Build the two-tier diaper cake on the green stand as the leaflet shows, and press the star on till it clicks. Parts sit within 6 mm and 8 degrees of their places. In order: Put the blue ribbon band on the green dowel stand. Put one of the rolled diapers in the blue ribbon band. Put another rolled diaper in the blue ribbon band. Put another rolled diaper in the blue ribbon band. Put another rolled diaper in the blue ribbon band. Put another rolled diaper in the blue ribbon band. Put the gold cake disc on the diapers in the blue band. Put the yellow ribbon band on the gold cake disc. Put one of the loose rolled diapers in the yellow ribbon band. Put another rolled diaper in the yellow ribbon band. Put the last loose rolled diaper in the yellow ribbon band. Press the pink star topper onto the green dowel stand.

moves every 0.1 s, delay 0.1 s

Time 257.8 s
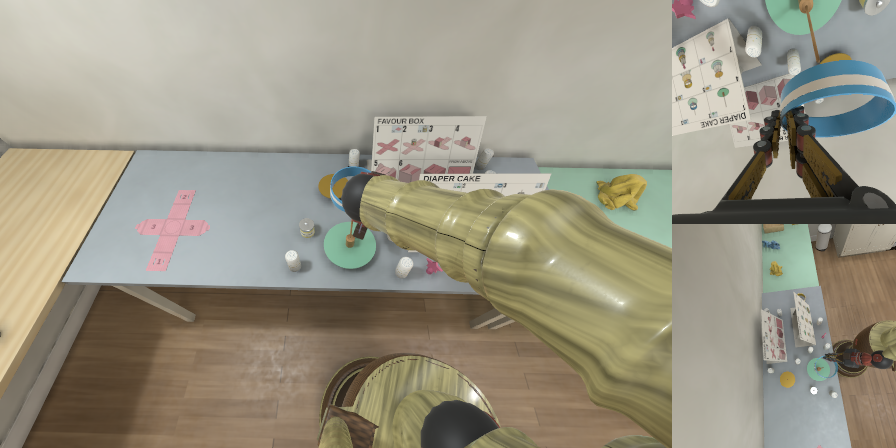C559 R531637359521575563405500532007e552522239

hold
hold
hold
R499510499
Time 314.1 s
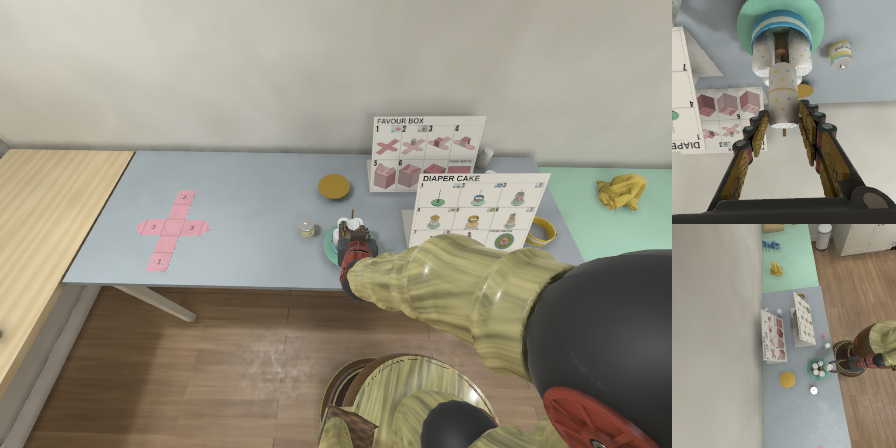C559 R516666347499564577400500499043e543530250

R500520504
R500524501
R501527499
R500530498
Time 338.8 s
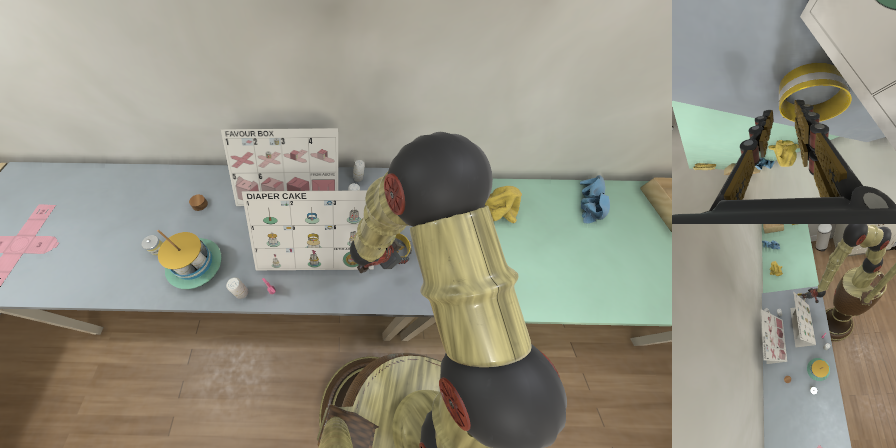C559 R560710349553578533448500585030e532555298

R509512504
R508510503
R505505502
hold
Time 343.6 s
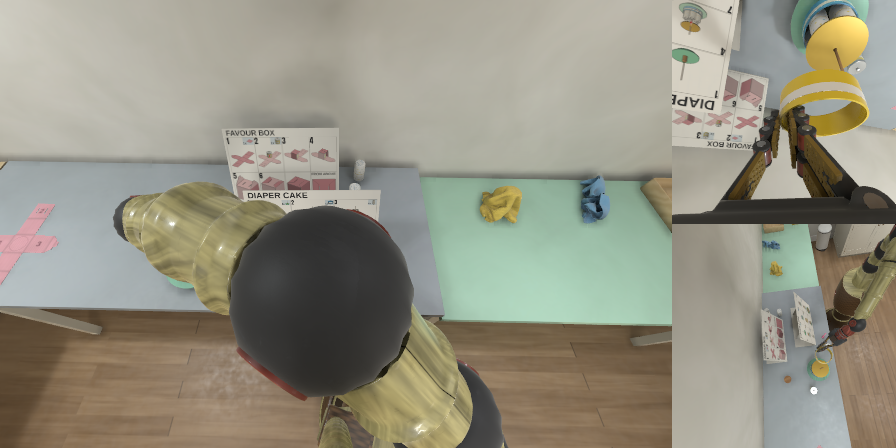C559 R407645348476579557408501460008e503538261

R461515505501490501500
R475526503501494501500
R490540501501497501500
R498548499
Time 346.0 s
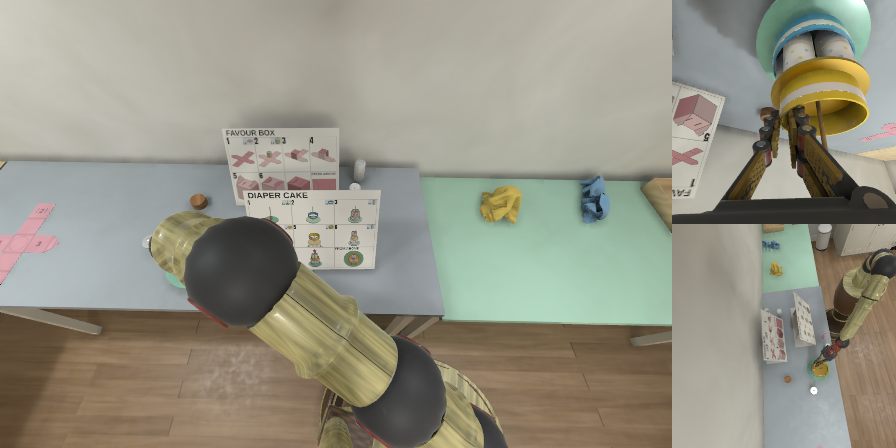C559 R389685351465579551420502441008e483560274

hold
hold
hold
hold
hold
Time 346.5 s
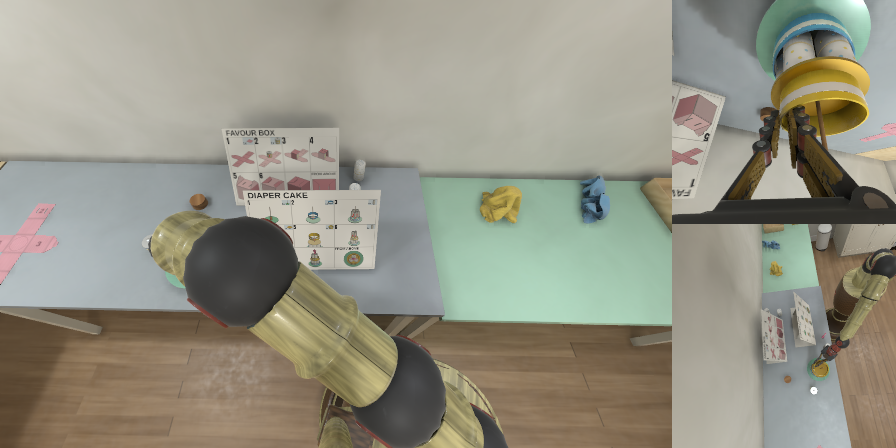C559 R389685351465579551420502441009e482561274

hold
hold
hold
hold
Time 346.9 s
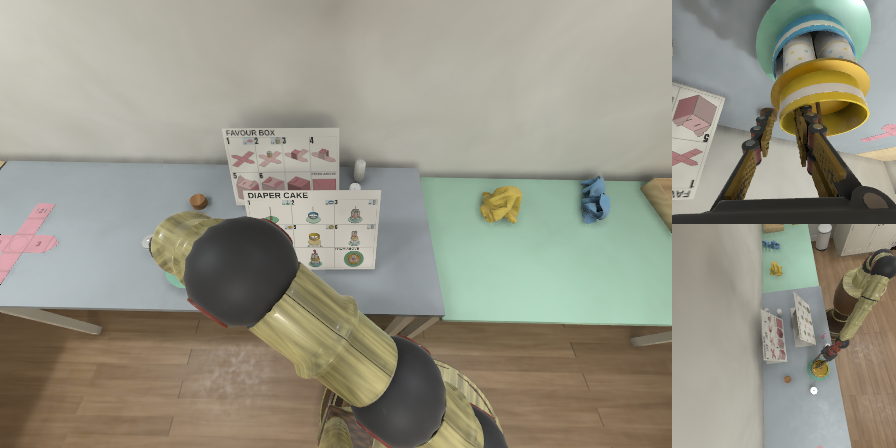C559 R389685350465579551420502441027e483560274

hold
hold
hold
R502498498
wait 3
R506490492
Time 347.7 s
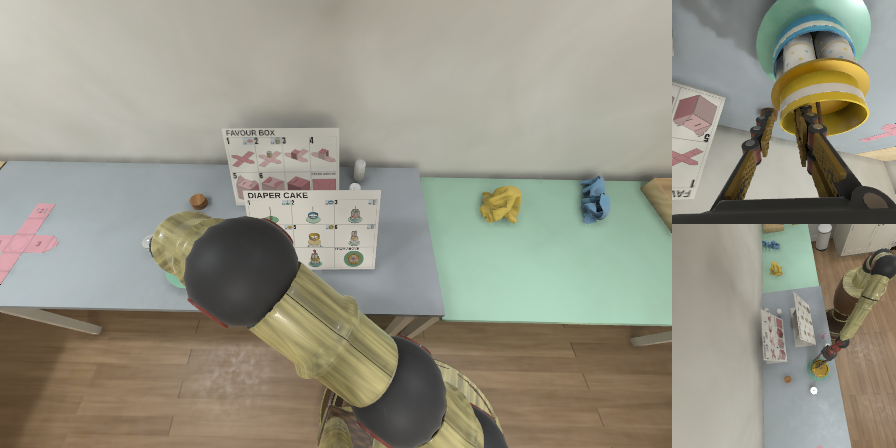C559 R389685350465579551420502441027e483560274

R510478487
R514463492501501502500
R516454502502503503534
R518450513503504504500
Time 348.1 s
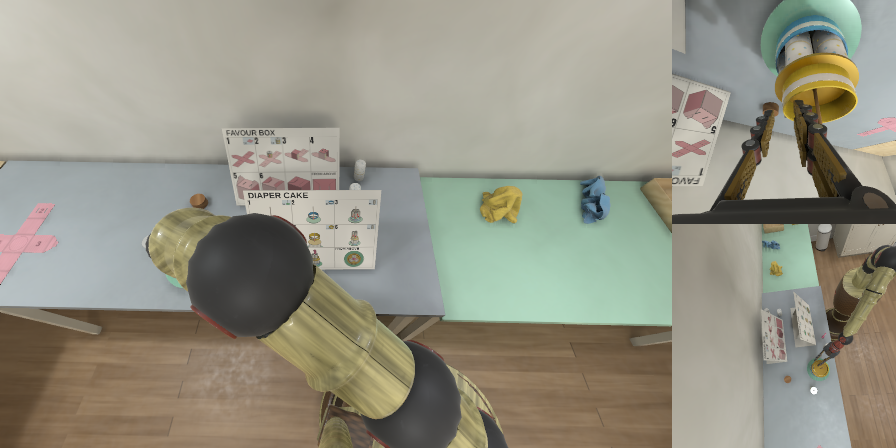C559 R393675348464578552419501441027e488554271

R518450519503504504500
R520451522503504505500
R522452523503505505500
R525454523504505504500
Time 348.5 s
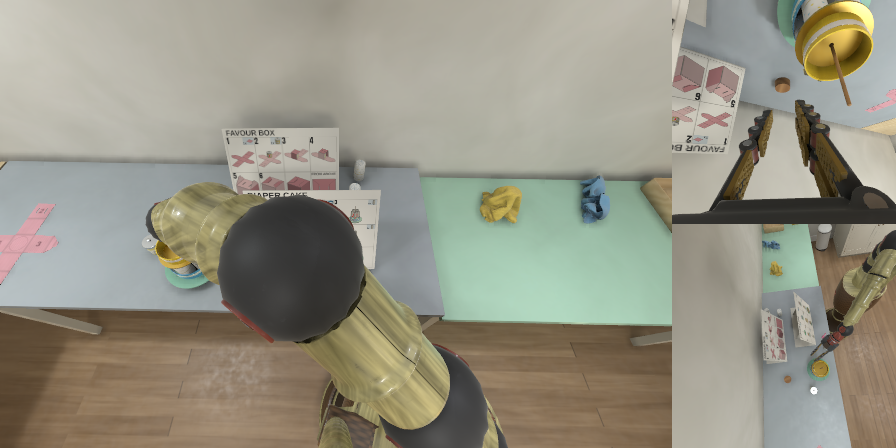C559 R400655356462573557416498446035e498544268

R528456523504505504500
R531458525504506504500
R533461526503507504500
R534464528504507503500
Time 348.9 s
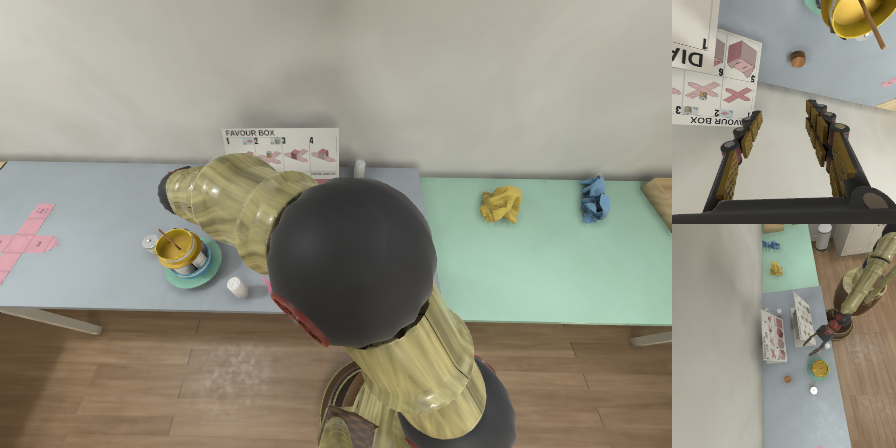C559 R412638367462567563412495453061e508537266

R535466529506506502500
R536467530508506501500
R537467530508506501500
R537469530509506501500
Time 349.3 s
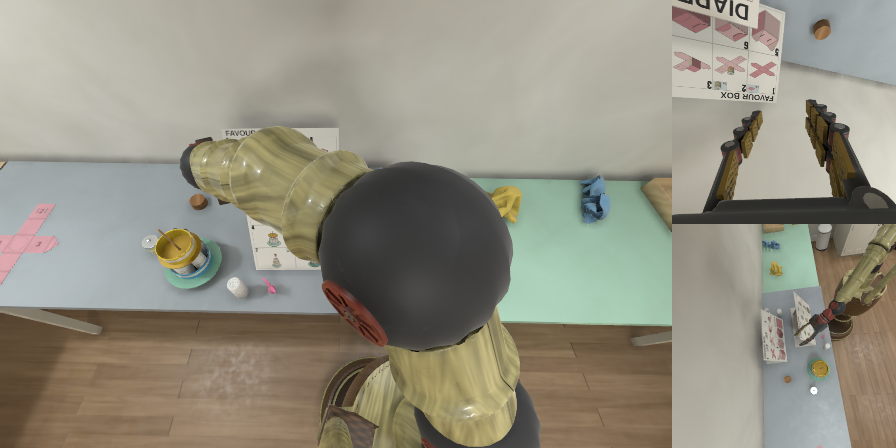C559 R426625380466561571409496460061e517533265

R537469531509505501500
R539472531509505500500
R540472531510505500500
R541474530510505500500
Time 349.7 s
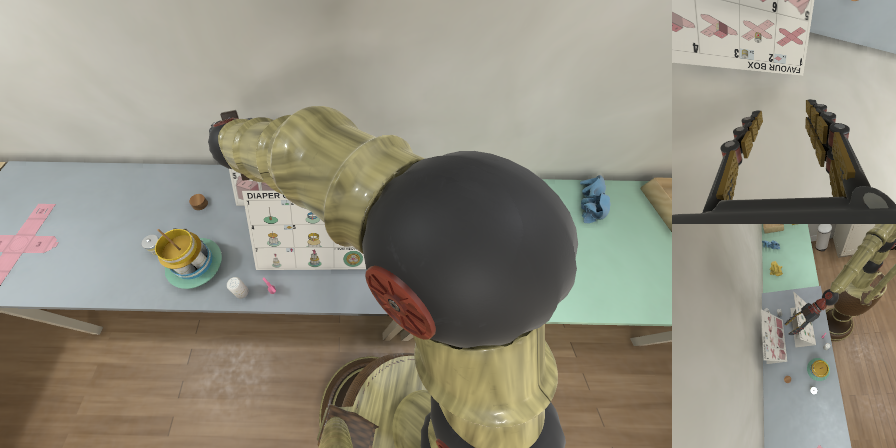C559 R441613394470551580406499466061e523531266

R540474530511504500500
R539475529511503500500
R538478528510501500500
R536480526509500500500
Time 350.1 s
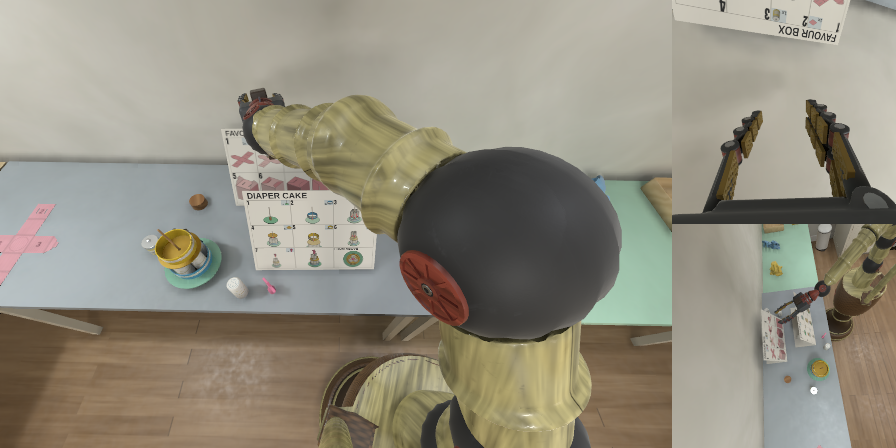C559 R457603408474539588405503470061e529531267

R534483524509500500500
R531486521508499499500
R528488519507498499500
R526491518506497499500
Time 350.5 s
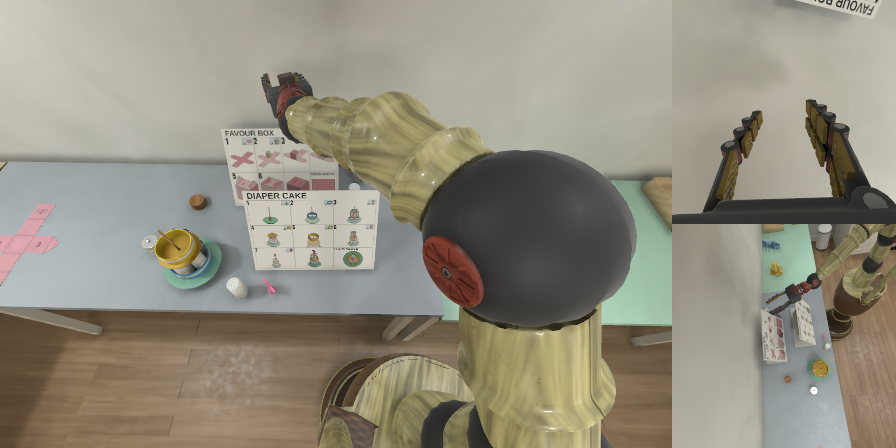C559 R470597418473529592405507469061e533534269

R524495517505496499500
R523499515503495499500
R522503513502495499500
R521508512501495498500
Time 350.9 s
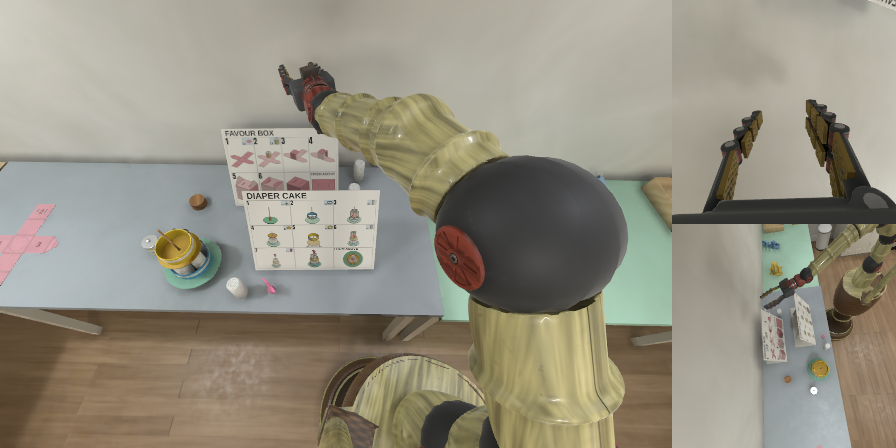C559 R479597426467524591407510464061e537538271

R521513511499494497500
R522520510497494497500
R523526509496494497500
R524533507494495497500
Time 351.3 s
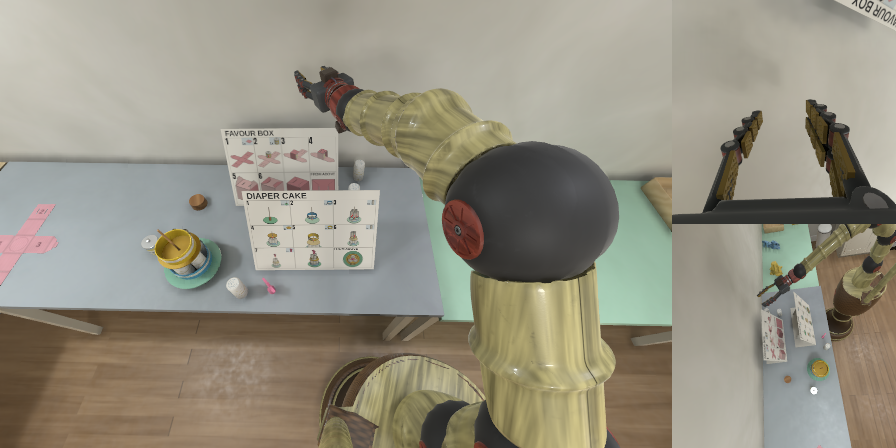C559 R488604431461528588411512456061e541539277

R525538506492495496500
R527543505491496496500
R528546504491496496500
R528548502490497496500
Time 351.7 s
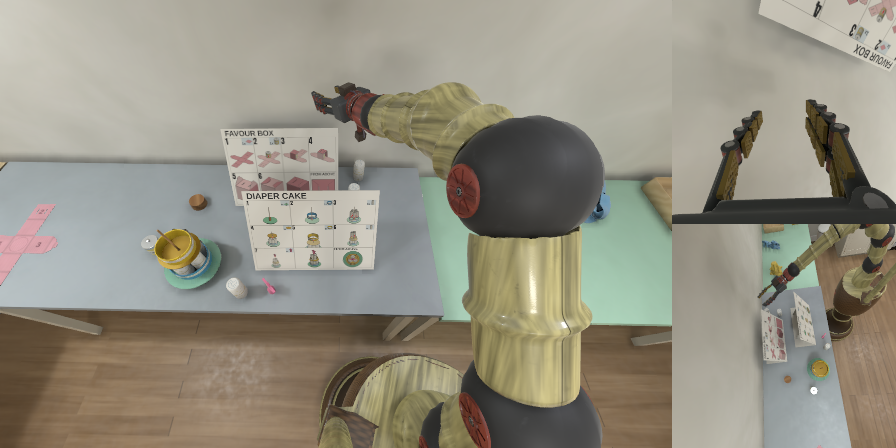C559 R498621434457539581415512449061e544541286

R527547501490498496500
R527548500490499496500
R527548499490499496500
R527548498491499497500
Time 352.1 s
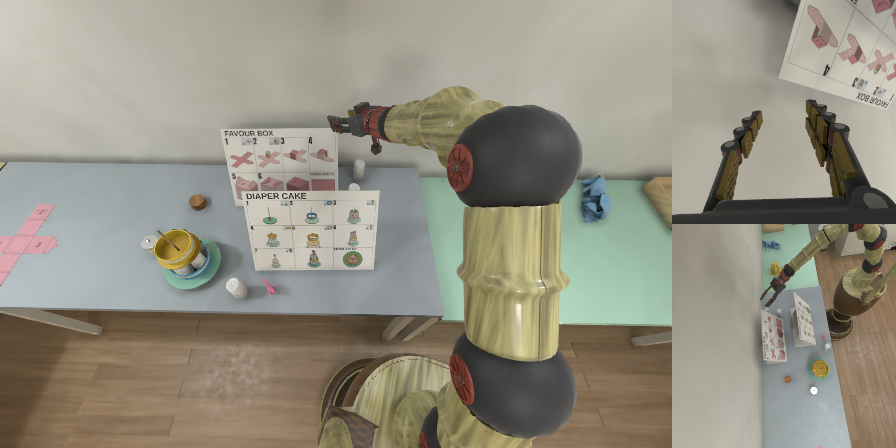C559 R509642435457553573417509445061e547545295

R527548498491500497500
R526549497491501497500
R525549498491501497500
R525549498492501498500
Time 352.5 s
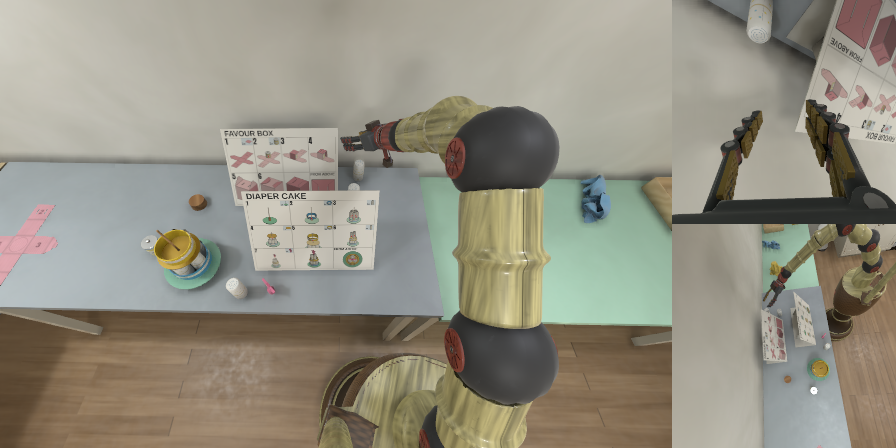C559 R520663435460564565417505444061e551552305

R525549499493502498500
R522544500494502499500
R518537501496503499500
R515529501497503500500
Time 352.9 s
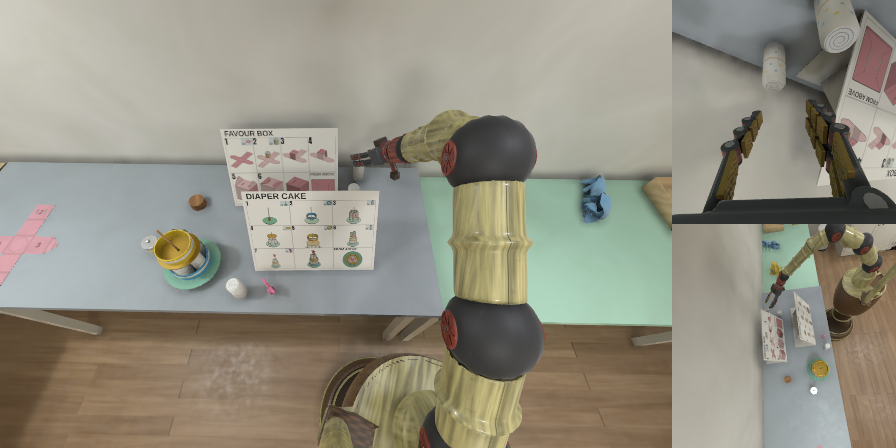C559 R529683436462571559416501445061e554561314

R512523500
R507512499
R503503499
hold
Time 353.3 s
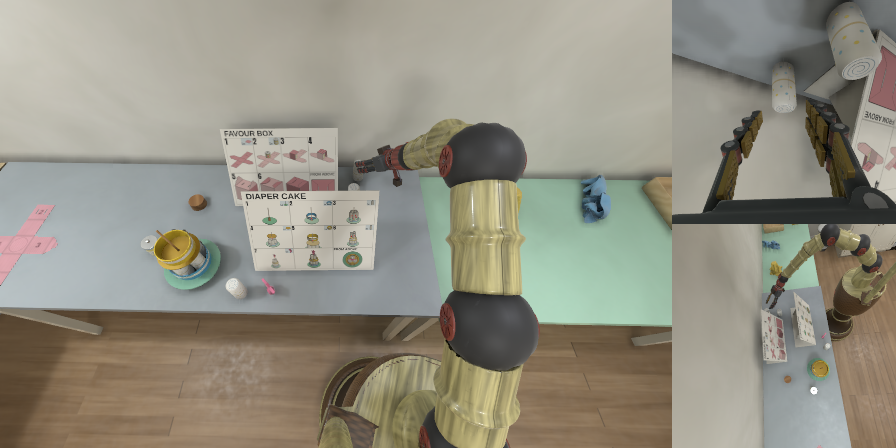C559 R533691436463572559415500447061e556568318

hold
hold
hold
R498505502
R495512507
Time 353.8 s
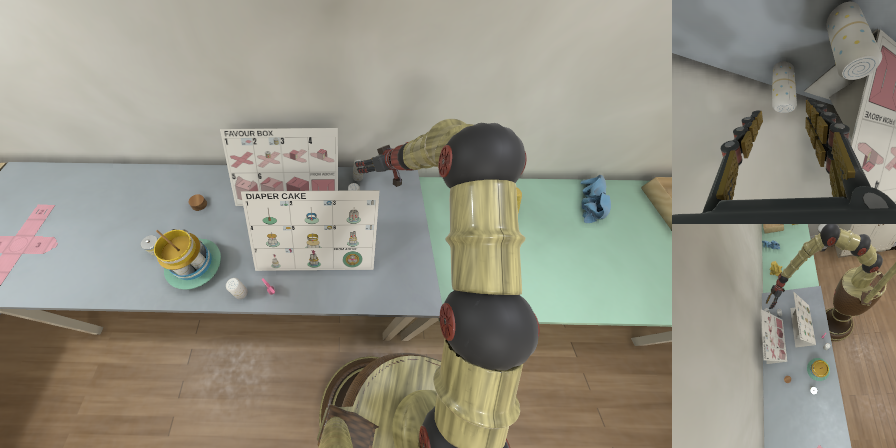C559 R533691436464572559415500447061e557568318

R492518510
R492517512500500500500
R492516510
R493513509500500500460
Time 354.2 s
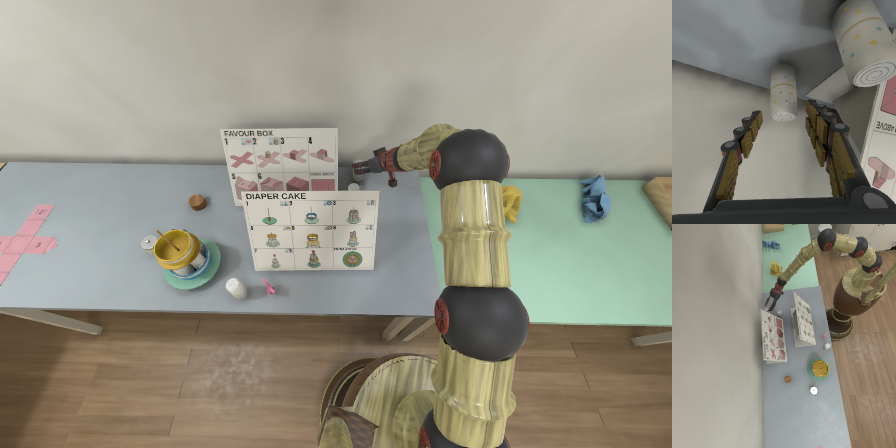C559 R530699441464573558415500447061e555575323

R495510508501501500460
R496508507501501500460
hold
R499500499500500500460
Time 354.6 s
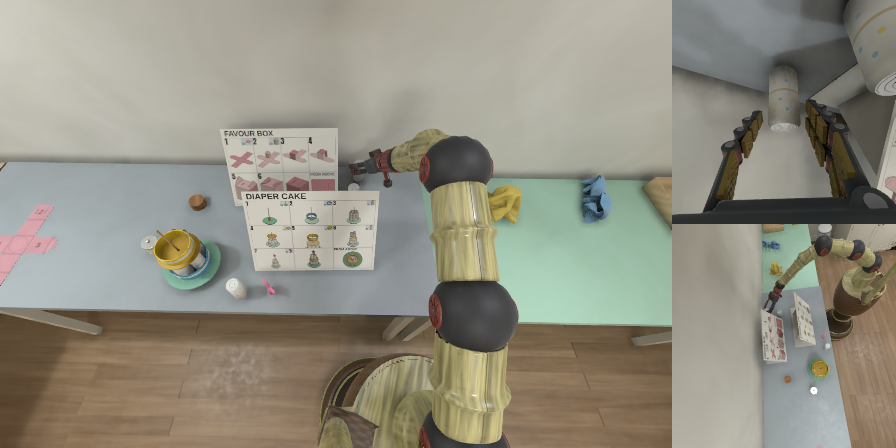C559 R527704445464573558415500447059e553581326

R500498497500500500460
R500498497500500500460
R500499498500500500490
R501499498500500500490
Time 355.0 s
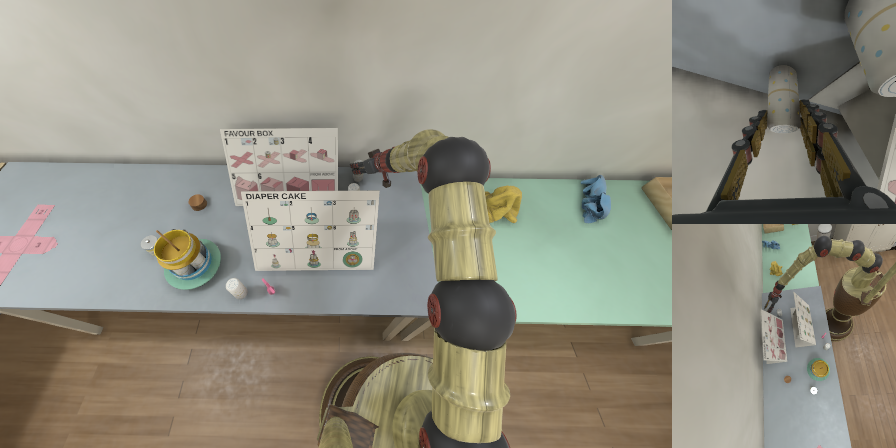C559 R527704445464573558415500448044e553581327

R501499498501500500490
hold
R500498498500500500500
hold
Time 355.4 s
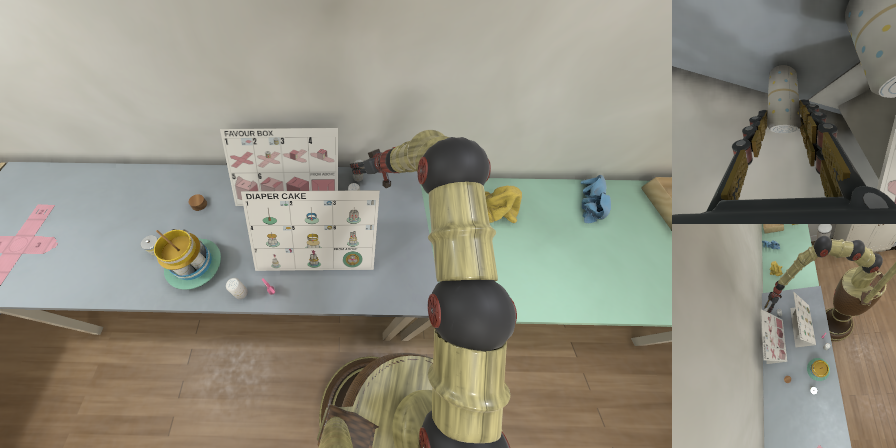C559 R527704445464572559415500448043e553581327

hold
hold
hold
hold
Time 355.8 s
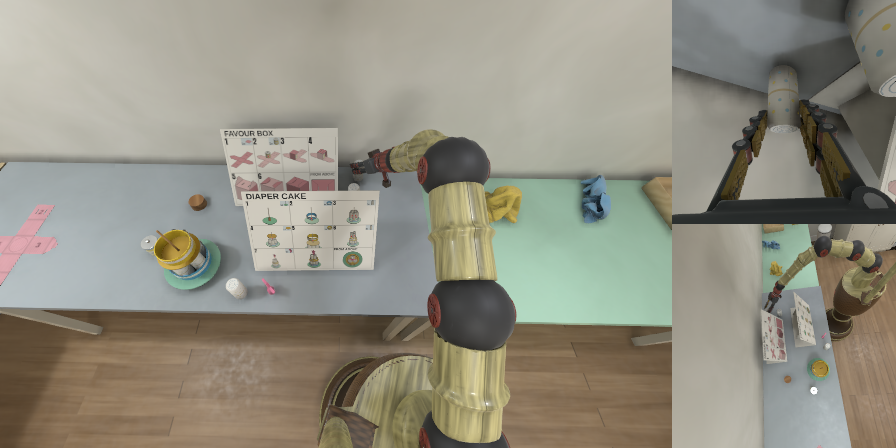C559 R527704445464573558415500448043e553581327

hold
hold
R500486496
R500473493500499500500
R498459485500497500500
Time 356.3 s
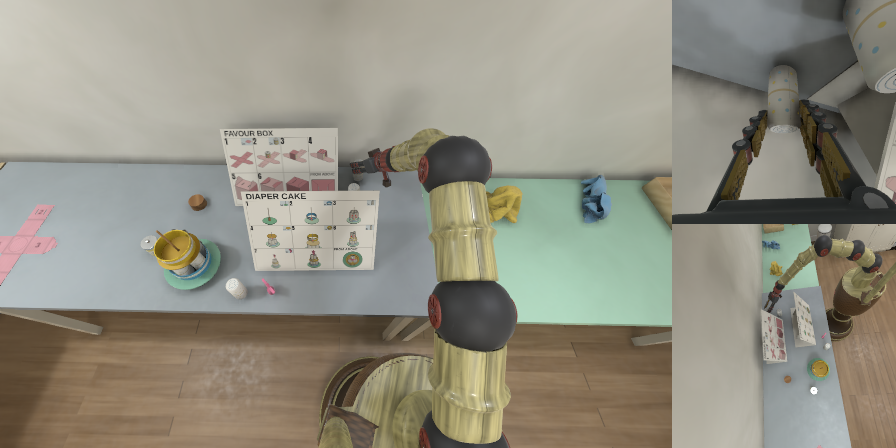C559 R527702445464573559415500448043e553580326

R495455475500495500500
R492452469500494500500
R489454465500494500500
R485457463499493500500
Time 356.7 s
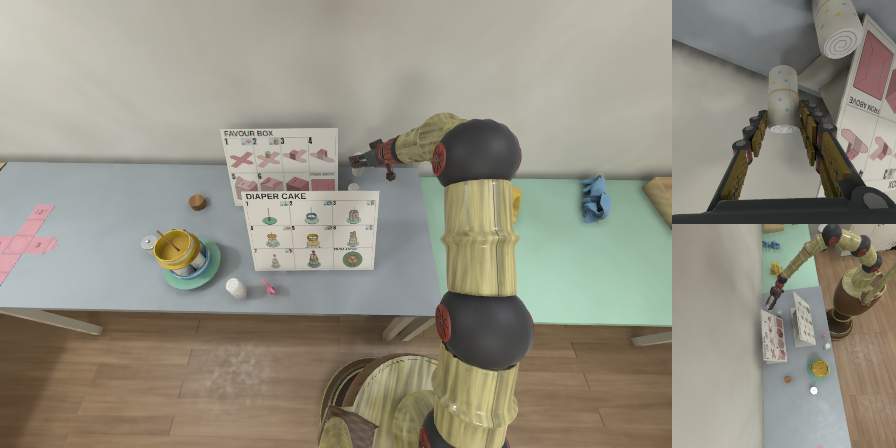C559 R524684435461572557418501442043e553565317

R481460463499492500500
R475462465499491500500
R470465467499491501500
R464469469499492501500
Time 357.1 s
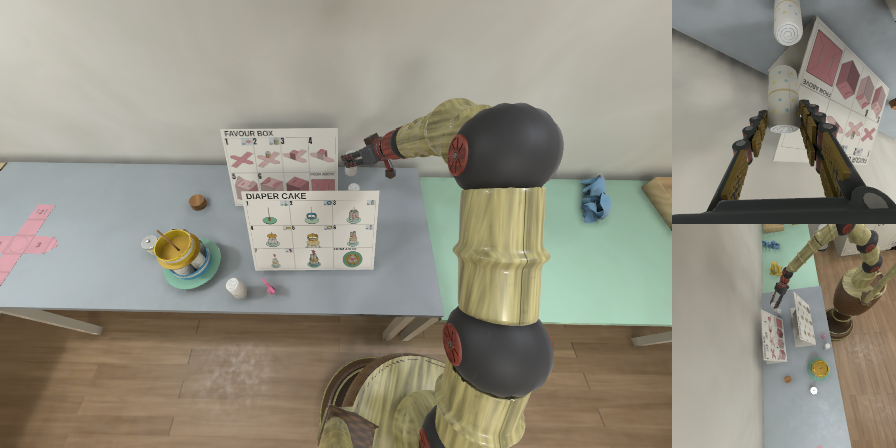C559 R516668421455573552425501434043e551551305

R458472472500492500500
R454475476500492500500
R452477478500493500500
R450481480499493501500
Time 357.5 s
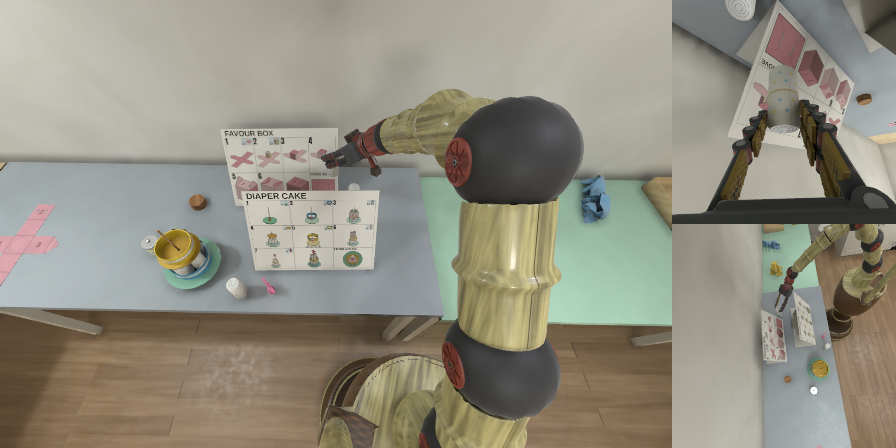C559 R498657411450573547432500426043e546543296

R449481482500493501500
R449482484500493501500
R448483485500493500500
R448484485500493500500
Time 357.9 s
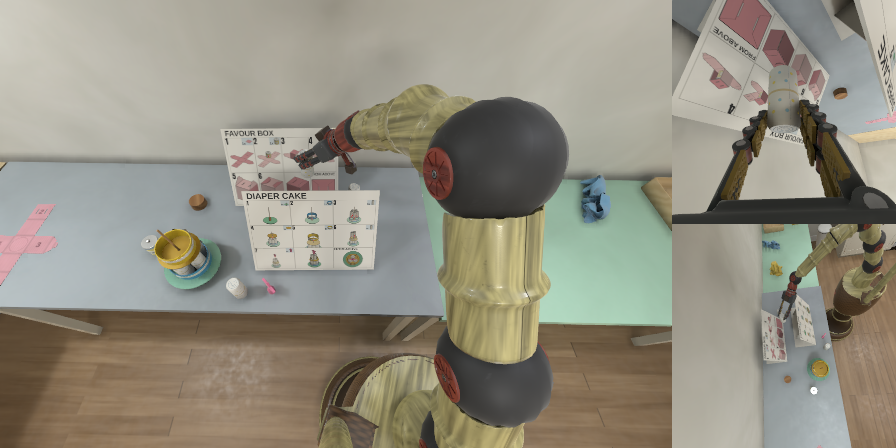C559 R477651404445573542440500420043e539540291

R448485485500494501500
R448484485500494501500
R448484485500493501500
R448485485500493501500
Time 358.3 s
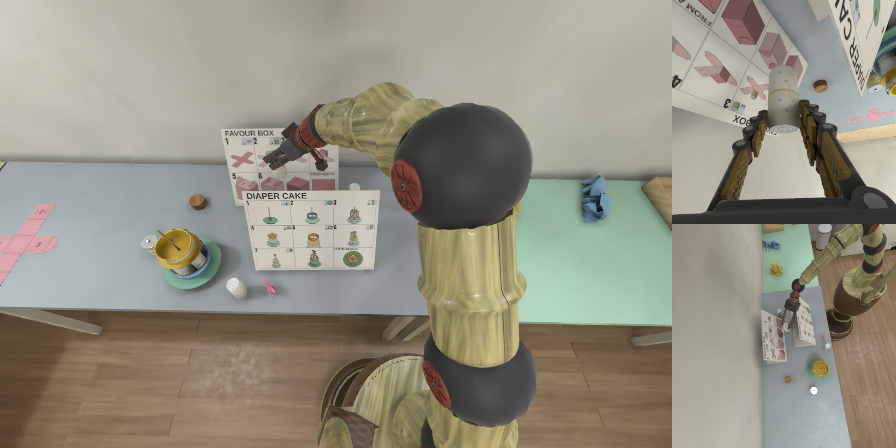C559 R455645398442573536447500415043e532540289

R448487485500493501500
R448488483501494500500
R448488481501494501500
R449489479500493501500
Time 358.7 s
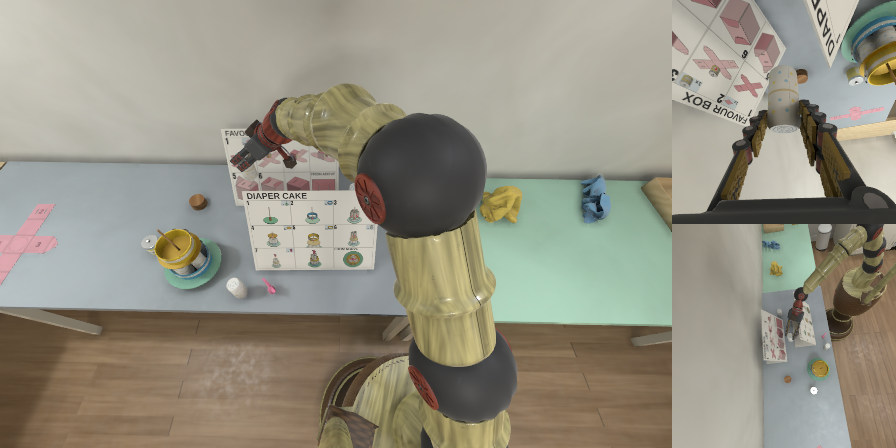C559 R433641392439573531455500411043e523542288

R450491477500493501500
R451494475500493501500
R452496472500493501500
R453497470500493500500
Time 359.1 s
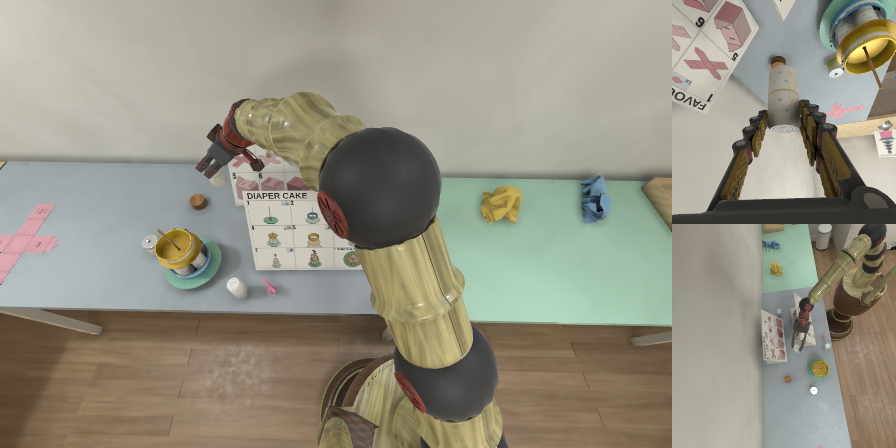C559 R413638383436573525464500407043e515544287

R454498468501493500500
R455499467501493501500
R456500465500493501500
R457502464500493501500
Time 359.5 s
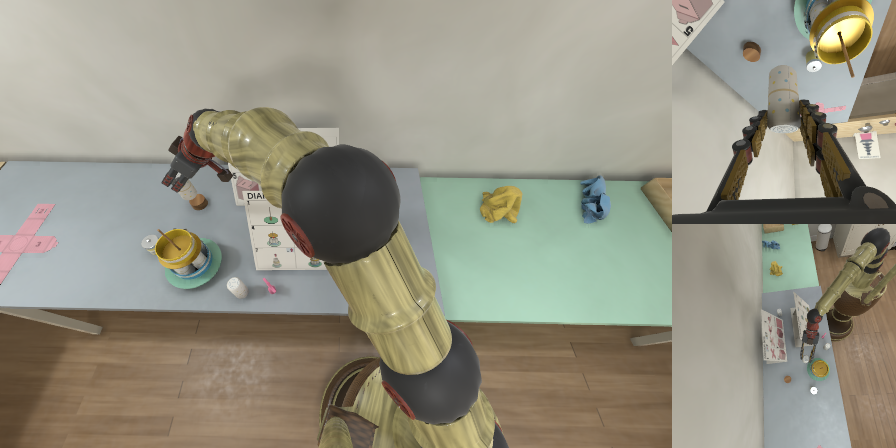C559 R393639370434573519473500404043e507547284

R459502463500493501500
R465504462500495501500
R471504463500497501500
R480503469
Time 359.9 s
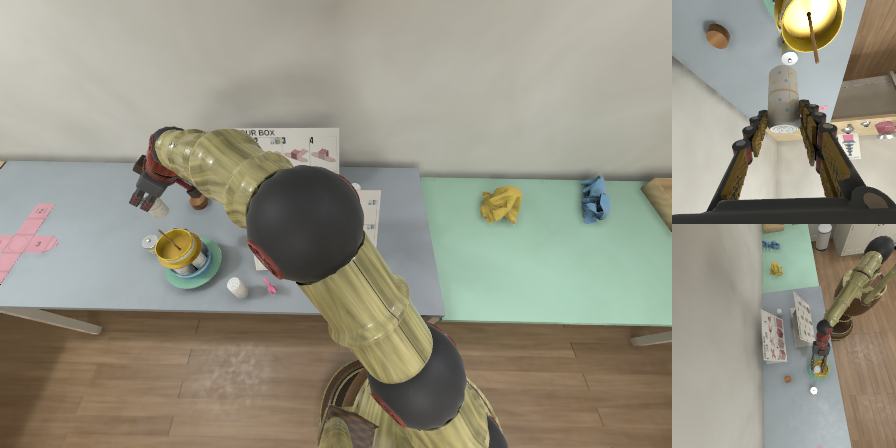C559 R377641355433573513481500402043e499550281

R487501477500499500500
R494500488
hold
hold
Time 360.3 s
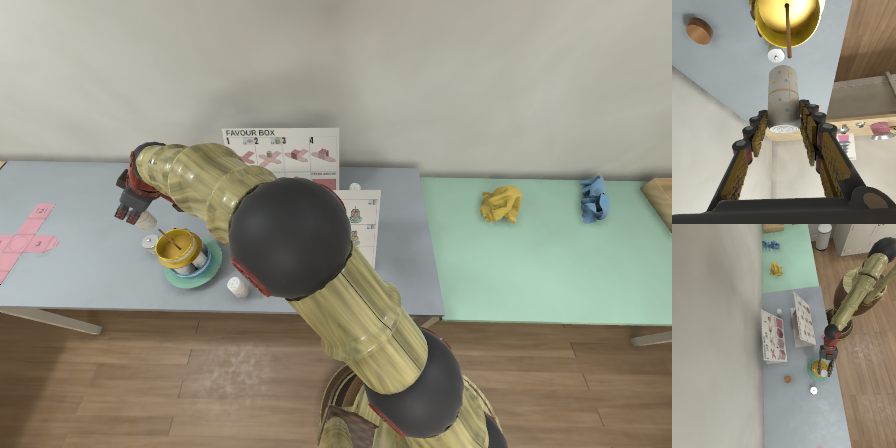C559 R372642348433573513482500402043e496550278

hold
R505504496
R508511494
R508519495
